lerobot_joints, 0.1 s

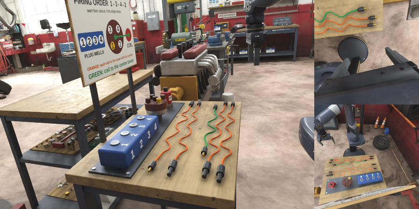R joints 60 20 88 0 72 -60, 266 -351 1031, 0 0 -100, 0 -100 0, 110. Torso joints 480. Camera 488 740 1221, 20 -93 -32, -98 -17 -10
{"j1.pos": 59.6, "j2.pos": 20.1, "j3.pos": 88.1, "j4.pos": 0.0, "j5.pos": 71.8, "j6.pos": -59.6, "grip.pos": 100, "t1.pos": 480.4}

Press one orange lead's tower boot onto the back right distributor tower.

{"j1.pos": 59.7, "j2.pos": 19.9, "j3.pos": 87.8, "j4.pos": 0.0, "j5.pos": 72.4, "j6.pos": -59.7, "grip.pos": 100, "t1.pos": 455.8}
